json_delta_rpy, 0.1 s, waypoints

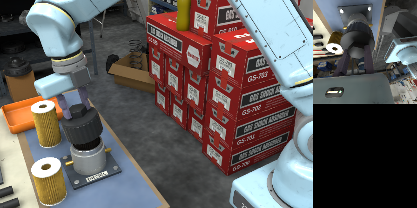R 452 -316 166, -13 12 -98, -98 -17 11, 35. Base. Camera 602 270 524, -42 -74 -52, -87 50 0

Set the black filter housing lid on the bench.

{"arm": {"position": {"x": -4.3, "y": 4.2, "z": 10.6}, "rotation": {"roll": -3.0, "pitch": -3.9, "yaw": 0.1}, "grip": 0.01}, "base": {"forward": 0.0, "left": -0.4, "turn_left": 0.0}}
